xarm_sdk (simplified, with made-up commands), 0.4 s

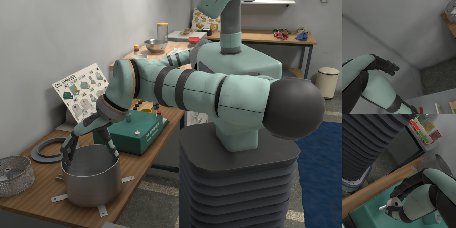R 180 -489 892, 0 0 -100, 26 96 0, 13, tips 13 25 104, 20 49 105, 6 52 105. L 460 289 1145, 0 0 -100, -100 8 0, 81, tips 13 10 103, 18 -89 104, 3 -90 105. Base. Camera 411 844 1501, -20 -88 -43, -97 23 -1
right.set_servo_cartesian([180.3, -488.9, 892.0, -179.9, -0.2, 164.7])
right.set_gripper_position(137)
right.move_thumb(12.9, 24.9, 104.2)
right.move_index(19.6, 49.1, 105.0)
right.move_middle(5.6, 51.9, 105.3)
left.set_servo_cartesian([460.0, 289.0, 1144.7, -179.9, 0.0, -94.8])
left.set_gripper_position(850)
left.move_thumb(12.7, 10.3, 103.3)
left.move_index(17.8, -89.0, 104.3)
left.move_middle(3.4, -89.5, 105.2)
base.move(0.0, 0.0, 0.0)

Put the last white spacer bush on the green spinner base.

right.set_servo_cartesian([180.1, -486.5, 882.0, -180.8, 0.4, 164.7])
right.set_gripper_position(5)
right.move_thumb(13.3, 37.6, 100.6)
right.move_index(18.9, 44.5, 103.0)
right.move_middle(5.2, 43.7, 101.9)
left.set_servo_cartesian([459.8, 289.1, 1144.8, -179.9, 0.0, -94.8])
base.move(0.1, 0.1, 0.0)
